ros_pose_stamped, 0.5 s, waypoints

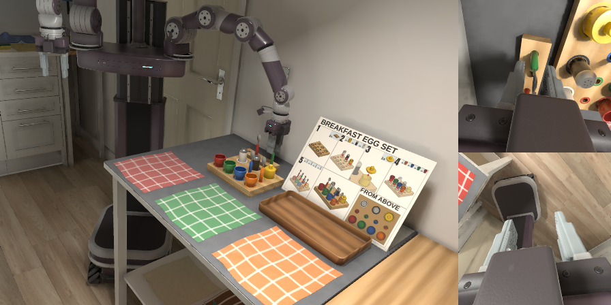R 327 -221 1116, 0 1 -100, 0 -100 -1, 55. L 331 593 895, 0 -1 -100, 61 -80 1, 28. Base. Camera 1655 275 1474, -90 10 -42, 6 99 11
right_pose: {position: {x: 0.3270, y: -0.2213, z: 1.1162}, orientation: {x: -1.000, y: -0.001, z: 0.001, w: 0.003}}
right_gripper: {position: 0.0552}
left_pose: {position: {x: 0.3307, y: 0.5930, z: 0.8949}, orientation: {x: 0.947, y: 0.320, z: -0.003, w: 0.004}}
left_gripper: {position: 0.0284}
base: {forward: 0.0000, left: 0.0000, turn_left: 0.000}

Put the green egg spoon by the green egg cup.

right_pose: {position: {x: 0.3269, y: -0.2213, z: 1.1163}, orientation: {x: -1.000, y: -0.001, z: 0.001, w: 0.004}}
left_pose: {position: {x: 0.3304, y: 0.5927, z: 0.8739}, orientation: {x: 0.947, y: 0.320, z: -0.001, w: 0.003}}
base: {forward: 0.0000, left: 0.0001, turn_left: 0.000}
